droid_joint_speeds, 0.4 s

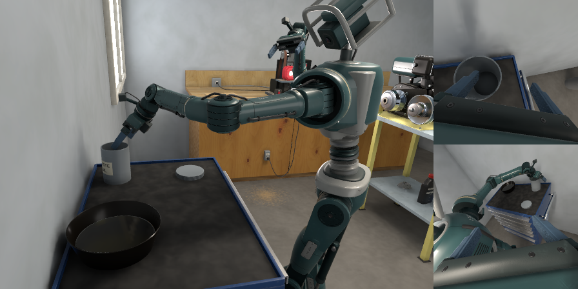R joints 69 37 -10 124 -59 90 15, 290 -100 415, -1 89 -45, 98 -8 -19, 110. L joints 82 61 -81 78 -120 63 46, 628 468 124, 57 23 -79, 38 -93 0, 110. Torso joints 491. Camera -179 1167 483, 49 -80 -34, -85 -53 3

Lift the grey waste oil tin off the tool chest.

[0.00, 0.00, 0.00, 0.00, 0.00, 0.00, 0.00, 0.00, 0.07, 0.30, 0.07, 0.31, 0.03, 0.20, 0.07, 0.00, 0.000]
